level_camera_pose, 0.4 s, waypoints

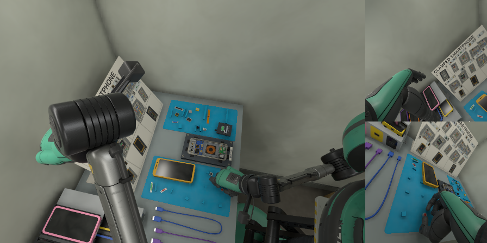R 137 756 200, 0 100 0, -80 0 59, 6, tips 17 32 106, 18 63 108, 6 43 74, -10 40 66, -21 39 60. L -181 364 162, 0 100 0, 94 0 -35, 96, tips 15 12 123, 21 -106 124, 4 -106 125, -13 -107 122, -28 -104 102. Base. Camera 1617, -1 84 55, 100 1 0
R534689300500600500420500559006t500500500i500500500m500500500r500500500l500500500 L455591290500600500594500465096t500500500i500500500m500500500r500500500l500500500 B500500500

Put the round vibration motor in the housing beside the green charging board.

R534690300500600500420500559000t500505500i501495500 B501500500
